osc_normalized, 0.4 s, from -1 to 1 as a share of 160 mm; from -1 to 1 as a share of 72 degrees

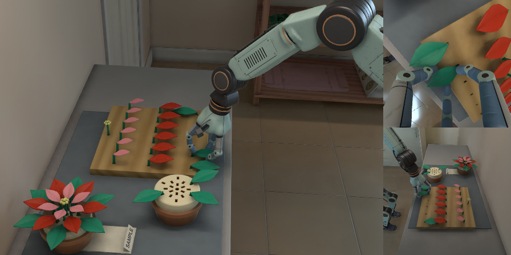R 546 -248 55, 24 0 -97, 53 -84 12, 43, tips 0 -30 147, 25 14 147, -26 15 147. Base. Camera 514 913 976, 5 -81 -59, -100 -7 2

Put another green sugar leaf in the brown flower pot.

[0.001, -0.006, 0.020, 0.000, 0.000, 0.000, 0.44, 0.000, 0.000, 0.000, 0.000, 0.000, 0.000, 0.000, 0.000, 0.000, 0.000, 0.000, 0.000]
